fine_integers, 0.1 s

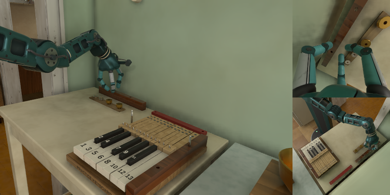R 294 648 56, 11 14 -98, -61 -78 -17, 34, tips 0 -35 153, 17 10 152, -17 10 152. Base. Camera 513 -300 358, -6 94 -33, 99 8 6
29411,64815,5570,-28136,9680,-831,3356,0,-3503,15267,1748,1009,15220,-1736,1002,15212,0,0,0

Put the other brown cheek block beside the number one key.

29743,65310,4805,-28134,9682,-834,3295,0,-3518,15262,1723,1026,15224,-1711,1019,15215,0,0,2
